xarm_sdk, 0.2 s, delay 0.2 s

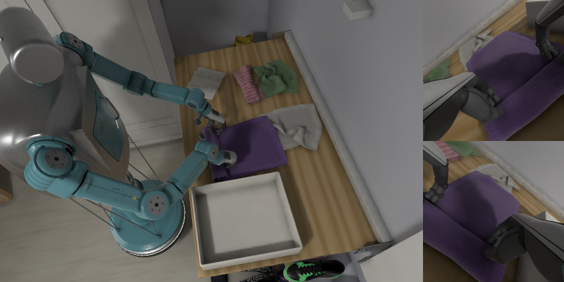R 511 -84 814, -22 13 -97, 97 0 -22, 13, tips 15 33 124, 21 61 125, 4 61 125. L 507 91 815, -23 -12 -97, -97 1 23, 12, tips 15 -33 124, 21 -61 126, 4 -61 125. Base. Camera 465 -670 1915, 1 55 -84, 98 -18 -11
right.set_servo_cartesian([510.9, -83.8, 813.9, -166.9, -7.2, 88.5])
right.set_gripper_position(115)
right.move_thumb(14.8, 33.2, 123.8)
right.move_index(20.7, 61.1, 125.4)
right.move_middle(4.0, 61.3, 125.1)
left.set_servo_cartesian([507.2, 90.6, 815.1, 166.7, -6.9, -88.7])
left.set_gripper_position(110)
left.move_thumb(15.2, -33.3, 124.2)
left.move_index(20.8, -60.7, 125.5)
left.move_middle(3.9, -60.9, 125.2)
base.move(0.0, 0.0, 0.0)

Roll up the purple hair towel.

right.set_servo_cartesian([516.3, -84.0, 826.1, -174.8, -6.9, 89.6])
right.set_gripper_position(228)
right.move_thumb(14.7, 24.9, 124.0)
right.move_index(20.7, 68.8, 125.4)
right.move_middle(4.0, 69.2, 125.2)
left.set_servo_cartesian([512.7, 90.6, 827.1, 174.9, -6.8, -89.6])
left.set_gripper_position(218)
left.move_thumb(15.2, -25.6, 124.3)
left.move_index(20.9, -68.0, 125.5)
left.move_middle(3.9, -68.6, 125.1)
base.move(-0.1, 0.0, 0.0)
